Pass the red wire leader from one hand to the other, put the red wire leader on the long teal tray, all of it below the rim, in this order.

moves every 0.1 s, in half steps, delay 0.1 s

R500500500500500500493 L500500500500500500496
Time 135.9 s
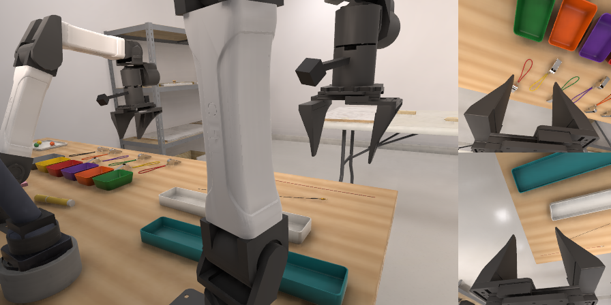C515 R537534349499600501416498555075 L418546464502600499415502553075

R508504509498494499500 L505496497501506496500
R521512524498484496492 L515490489504516490495
R533524545497466495500 L527484476506532484500
R544536568497448495493 L540476458508550475496
R555544591499432492500 L553464440511568470500
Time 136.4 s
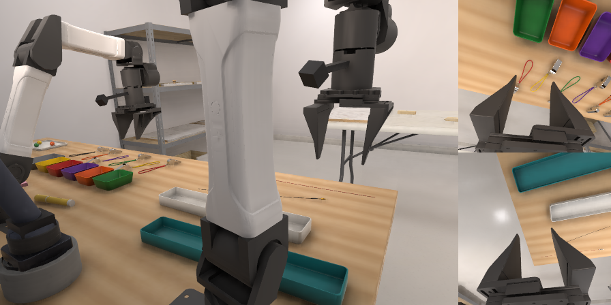C515 R538536352497600498412498547053 L420546461503600499420504560062

R562550608501420490493 L564456431513580464495
R566552616502412489500 L568454429515588462500
R564554621502408489493 L566458431513590461496
R563554619502406489500 L565462429512592462500
R561554618501406490493 L564464431512592462495
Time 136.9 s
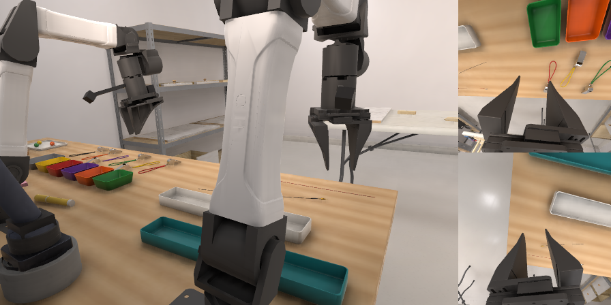C515 R545546370499600496400499502039 L430539448520598499456510589053

R561554618501404490500 L563464428512592462500
R561554618499404492495 L563464425512592462496
R561554618499402492500 L562462424512592462500
R560556617498402493500 L560462420510592464500
R559560618495404493500 L557460417510592464500
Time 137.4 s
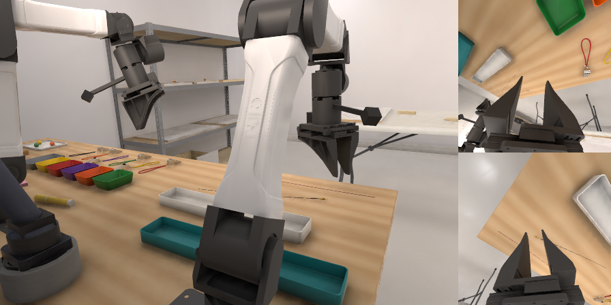C515 R552554387502600495410500456027 L438534436533594490502510600044

R557566620493408496500 L550458416509588465500
R552566607491418498500 L539458425508578470500
R541558584490432499500 L530462439506564476497
R523542550490450499500 L520470456503546481497
R511522523
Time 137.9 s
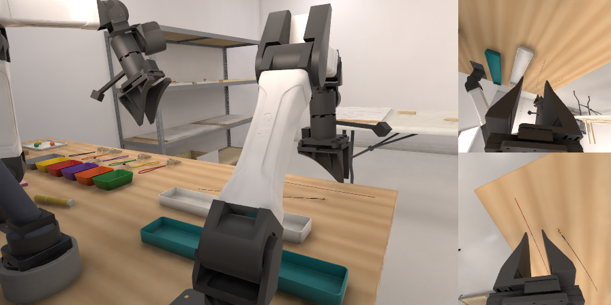C515 R562566408505600496440500420027 L447529423540589477548502588041

hold
hold
L501476487
hold
hold
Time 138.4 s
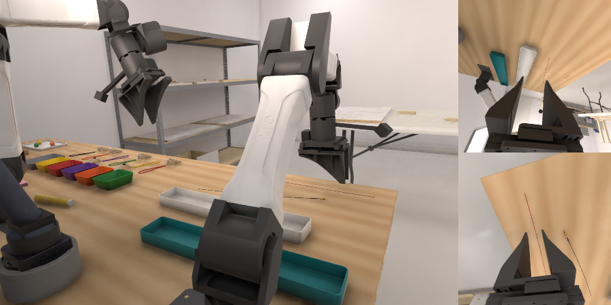C515 R562566409506600496446499416027 L447529422540588475552501585041

R496524502496494502500
R493540508499492504500
R491554511500490506500
R488566511502488507500
R489566512
R491560516503490505500
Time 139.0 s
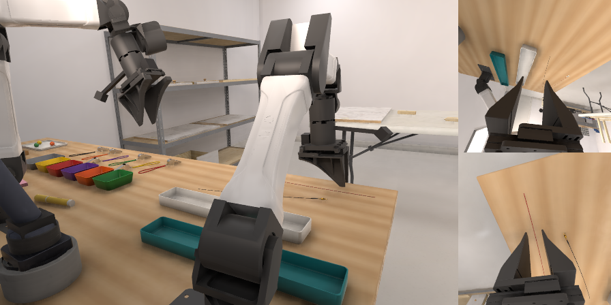C515 R562569409505600495448499415027 L447529422540588475552501585041

R494548519
R495542517
R492540512
hold
hold
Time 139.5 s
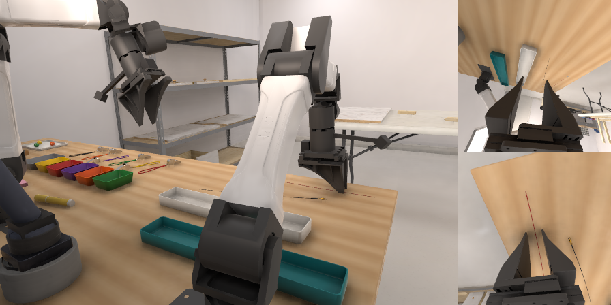C515 R562573410505600498450501413027 L447529422540588475552501585041

hold
R489534504498496506497
hold
R487534502498496506497
hold
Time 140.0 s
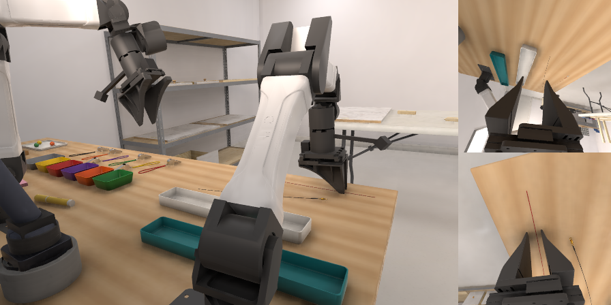C515 R562573410505600498450501413024 L447529422540588475552501585041

R487534502498496506497
hold
R489534504498496506497
hold
R490534505499496504497
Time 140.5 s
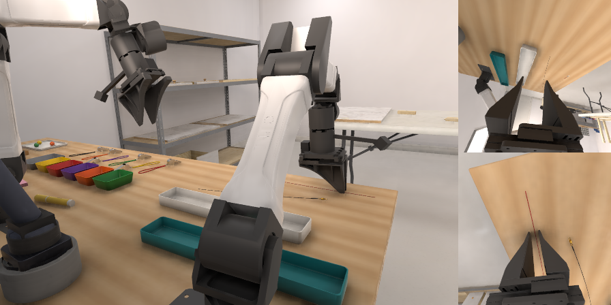C515 R562573410505600497450500413016 L447529422540588475552501585041

hold
R492534506500496506497
hold
R492534509502496504497
hold
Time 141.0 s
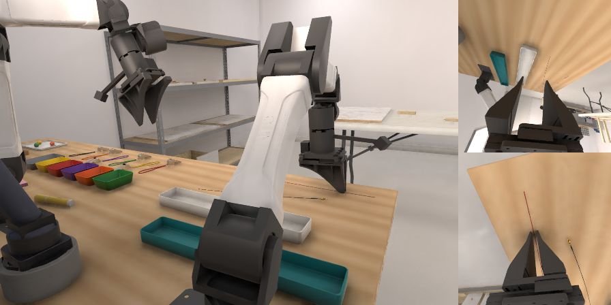C515 R562573410504600497450499413010 L447529422540588475552501585041

R494534510502496504497
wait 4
R492512506
R492490503502496507500
R490470502505496510500
R489452501509498514500
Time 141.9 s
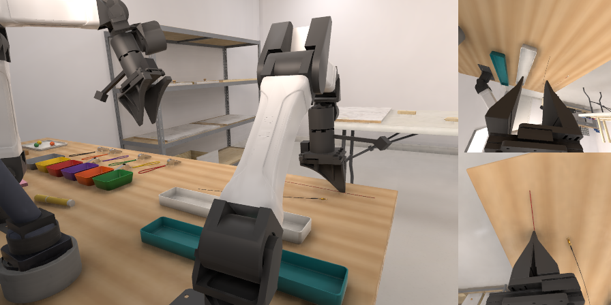C515 R562573409504600496450499413000 L447529422540588475552500585041

R483432501515498519500
R477414499521498524500 L502480491
R463396491525498530500 L512486495502502494500
R444384485526498534500 L524494500504500495500
R415384481526498537500 L537500498
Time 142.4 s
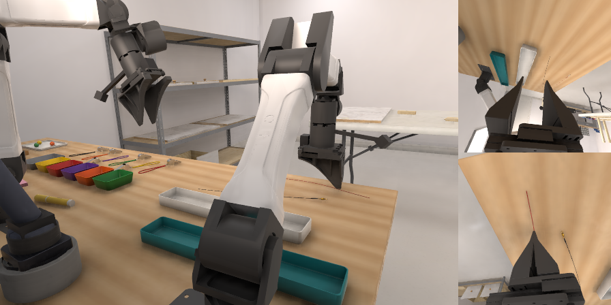C515 R559569408494600500450497413000 L447529422540588475552500585041

R387396478525496538500 L545502494507500495500
R362418472524496537500 L553506494
R346438469518494534500 L556506494510500495500
R331450474516494530500 L558504495
R330456481517494523500 L558500495509500492500
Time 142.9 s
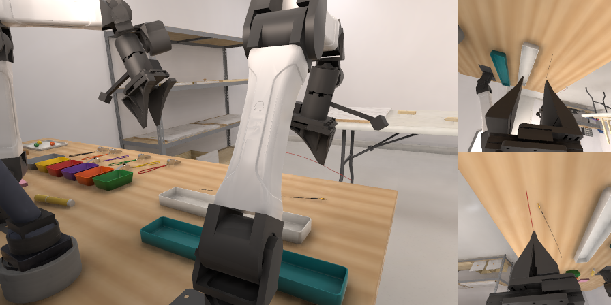C515 R541552403476596513452500412000 L452530419539588474555500584041

R334462482518496519500 L559498493509500492500
R343466482518498516500 L558498492
R353472483517500515500 L559500491508500494500
R363474483514502515500 L560500489508500494500
R383478485512502513500 L559502488507500492500
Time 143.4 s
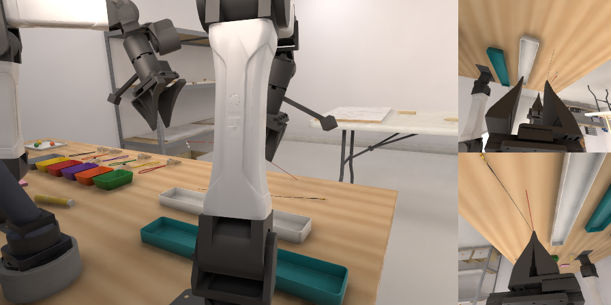C515 R514547397466593515458500409000 L458531416540588476556497582041

R403480489 L556500488507500492500
R427484492 L550500491507498492500
R447486496509506508500 L544500496507498492500
R466490499
L529498504
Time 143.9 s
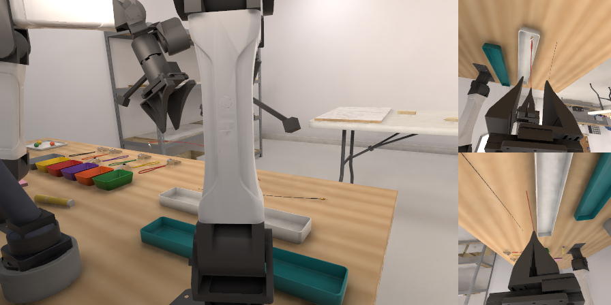C515 R496545394462591517460501408000 L464532413541588476558495581041

R486492504506502505500
hold
hold
hold
hold
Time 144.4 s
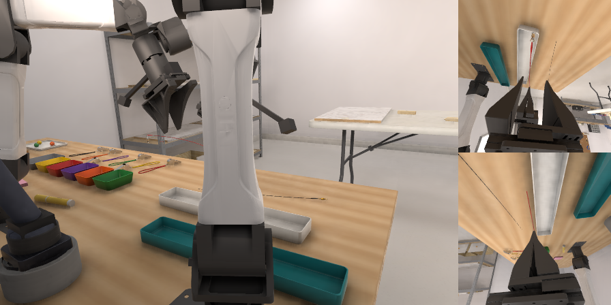C515 R495545394461590518458501409000 L465532413541588477558494581041

hold
hold
hold
hold
hold
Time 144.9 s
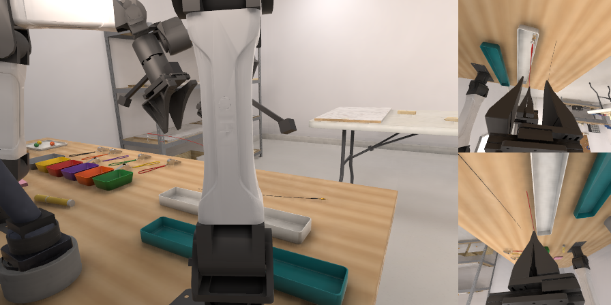C515 R495545394461590518458501409000 L465532413541588477558494581041

hold
hold
L514502496505494504500
L508506488505490510497
L514516478507486514500
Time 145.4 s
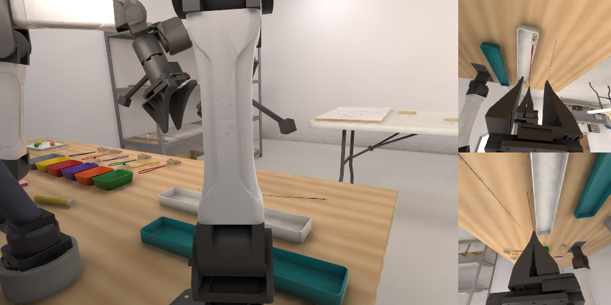C515 R495545394461590518458501409000 L465532413541588477558494581041

L519526472508482518497
L525536474507482517500
L526544480507484514497
L524540491
L523532499
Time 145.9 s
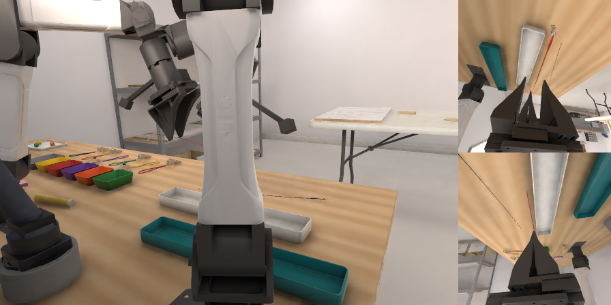C515 R495545394461590518458501409000 L467537407534592482554497584032

L521524503
hold
hold
L510522498503496503497
L508522499503496503496
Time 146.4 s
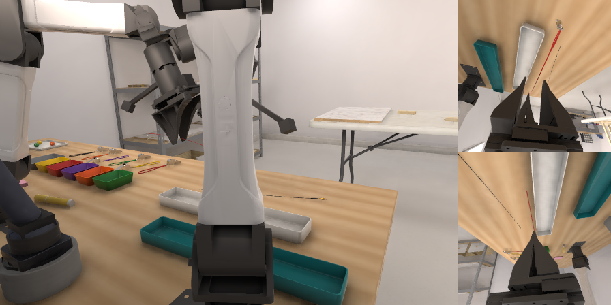C515 R495545394461590518458501409000 L469537408536592484551495586032

L507522498503496503497
L507522498
L507522498500498503497
hold
L505522497500498503497
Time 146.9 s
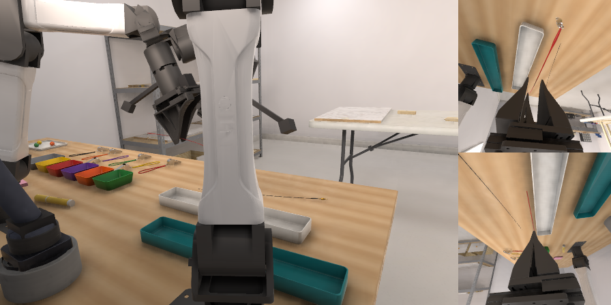C515 R495545394461590518458501409000 L469537408536592485551494586023

hold
L505522497500498503497
hold
L505520497500498503497
hold
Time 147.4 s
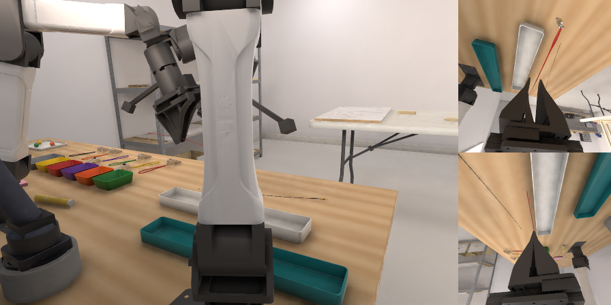C515 R495545394461590518458501409000 L470537408536592485551494586014

L504520498502498504497
hold
L504520498502498504497
hold
L505520497500498503497
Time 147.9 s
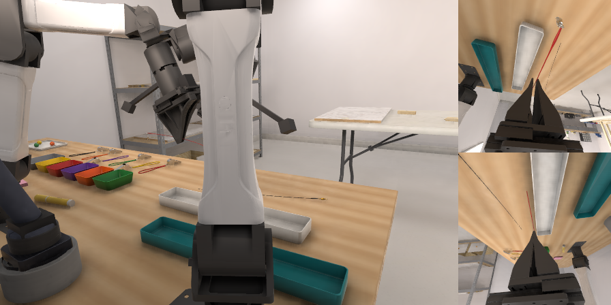C515 R495545394461590518458501409000 L470537408536592485551494586006

hold
hold
hold
R489492504506500502532
hold
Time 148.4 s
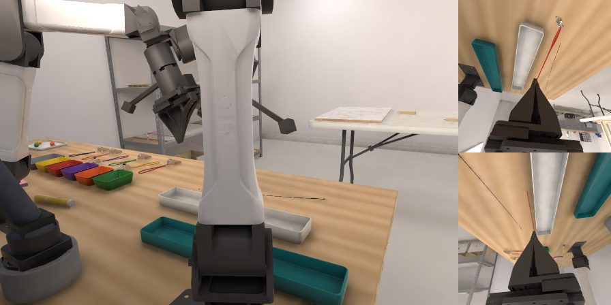C515 R495545394461590518458501409000 L470537408536592485551494586000

hold
hold
R496486499
R505472491506498502500
R519456482
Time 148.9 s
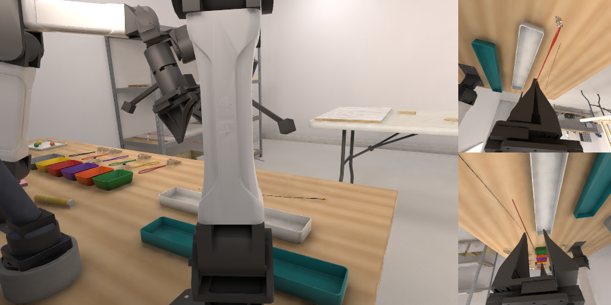C515 R495545394461590518458500409032 L470537408536592485551494586000

R536438471504498501500
R560430456503502497505 L507516492502498501500
R584430444501508493500 L508508485500498497500
R603448420495514488504 L513508467501500493500
R621470396486520485500 L519514445498500490500
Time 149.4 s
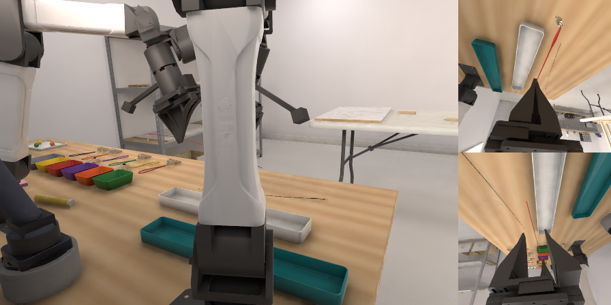C515 R503539391463591520456502410037 L470537407536592485551494586000

R634486384482524481503 L526522419496502486500
R640498380479526482500 L533530399495500482500
R637506381478526483500 L541536387493500481500
R629510387476524485500 L549542383492498479500
R611508404479518487500 L559546384493496478500
